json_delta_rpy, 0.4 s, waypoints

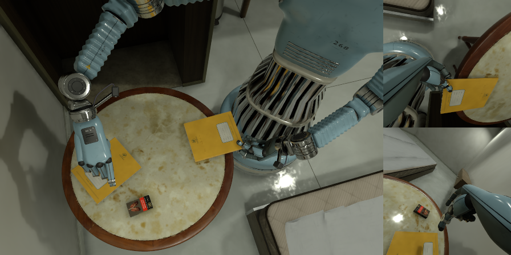R 651 -351 703, 3 -1 -100, 67 74 1, 37, tips 16 47 128, 16 131 128, 7 69 82, -9 63 71, -20 61 62. L 318 -59 510, 2 -100 -7, 0 -7 100, 1, tips 16 -77 126, 25 -95 127, 7 -95 127, -11 -93 122, -28 -95 106. Camera 757 -65 1501, -38 -17 -91, -49 87 4

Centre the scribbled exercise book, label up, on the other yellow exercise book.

{"right": {"position": {"x": -0.1, "y": 0.1, "z": 0.2}, "thumb": {"thumb_x": 0.2, "thumb_y": 0.2, "thumb_z": -0.1}, "index": {"index_x": 0.5, "index_y": 0.2, "index_z": -0.5}, "middle": {"middle_x": 0.1, "middle_y": -0.3, "middle_z": -0.7}, "ring": {"ring_x": -0.7, "ring_y": 0.1, "ring_z": 0.1}, "little": {"little_x": 0.8, "little_y": 0.1, "little_z": -0.1}}, "left": {"position": {"x": 0.2, "y": 0.3, "z": 46.2}, "rotation": {"roll": -3.9, "pitch": -0.3, "yaw": 0.0}, "grip": 0.00, "thumb": {"thumb_x": 0.4, "thumb_y": -9.3, "thumb_z": -4.4}, "index": {"index_x": -1.5, "index_y": 6.5, "index_z": -1.8}, "middle": {"middle_x": -0.4, "middle_y": 5.9, "middle_z": -1.3}, "ring": {"ring_x": 0.0, "ring_y": 0.4, "ring_z": -0.2}, "little": {"little_x": 0.1, "little_y": 1.8, "little_z": -0.1}}}
